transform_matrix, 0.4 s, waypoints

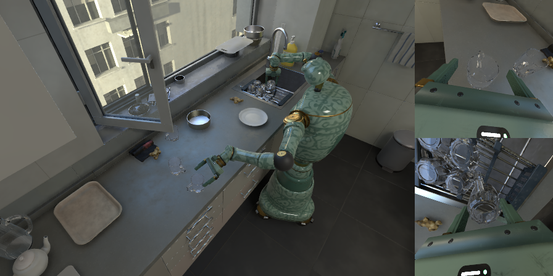R 494 -317 130, -1 0 -100, -81 -59 1, 69. L 316 738 114, 37 78 -50, 91 -42 0, 110. Base. Camera -216 1241 1137, 48 -52 -71, -75 -66 -3
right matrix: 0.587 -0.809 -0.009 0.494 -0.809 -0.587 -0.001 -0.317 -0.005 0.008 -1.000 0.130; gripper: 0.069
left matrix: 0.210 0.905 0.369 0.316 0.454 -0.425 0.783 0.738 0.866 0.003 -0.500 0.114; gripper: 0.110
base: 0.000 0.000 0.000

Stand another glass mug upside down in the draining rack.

right matrix: 0.594 -0.804 -0.011 0.494 -0.804 -0.594 -0.001 -0.317 -0.006 0.009 -1.000 0.078; gripper: 0.059
left matrix: 0.220 0.897 0.383 0.329 0.449 -0.441 0.777 0.761 0.866 0.001 -0.500 0.081; gripper: 0.098
